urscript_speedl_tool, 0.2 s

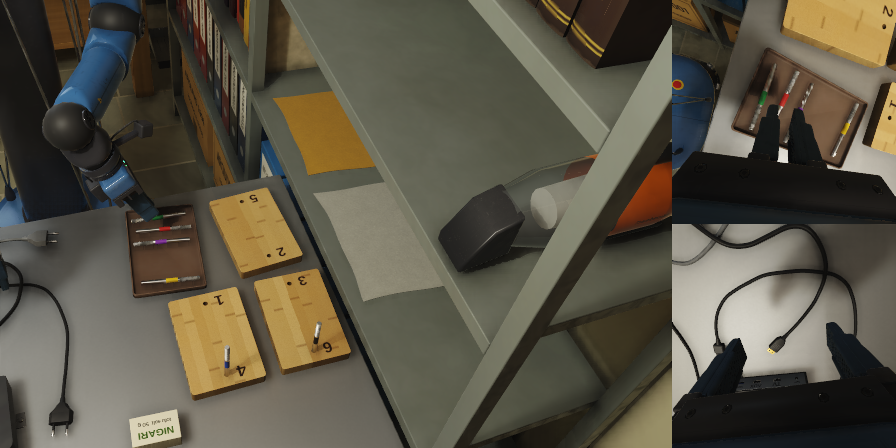R -450 936 615, 0 100 0, 91 0 42, 94. L -220 968 832, 44 89 8, 48 -16 -86, 16. Camera 1035, 9 76 65, 99 -12 0

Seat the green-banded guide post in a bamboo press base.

speedl(in_tool([0.000, 0.000, 0.000, 0.00, 0.00, 0.00]), a=5) # right
rq_move(0) # right
speedl(in_tool([-0.026, -0.082, 0.010, 0.04, 0.47, 0.50]), a=5) # left
rq_move(214) # left
